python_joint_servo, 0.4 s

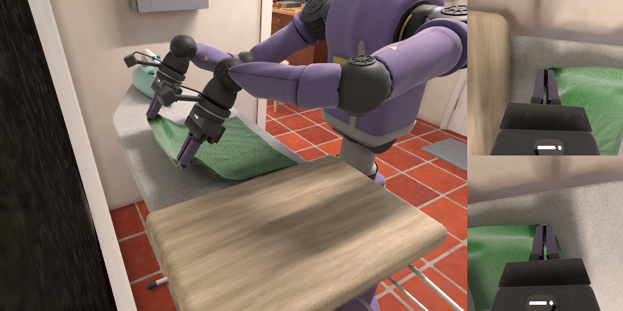R joints 44 35 -20 89 -145 85 16, 492 -252 958, 55 -1 -84, -2 -100 0, 4. L joints 84 11 -89 77 -132 73 70, 494 -13 958, 57 -2 -82, -3 -100 0, 4. Torso joints 384. Camera 649 479 1273, -40 -75 -52, -88 47 0
right.servo_j([0.776, 0.610, -0.344, 1.550, -2.535, 1.477, 0.283])
right.gripper.move(0.004)
left.servo_j([1.473, 0.192, -1.560, 1.342, -2.299, 1.271, 1.225])
left.gripper.move(0.004)
torso.move(0.384)

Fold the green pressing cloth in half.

right.servo_j([0.753, 0.842, -0.332, 1.952, -2.285, 1.745, 0.529])
right.gripper.move(0.000)
left.servo_j([1.589, 0.320, -1.515, 1.794, -2.177, 1.545, 1.436])
left.gripper.move(0.000)
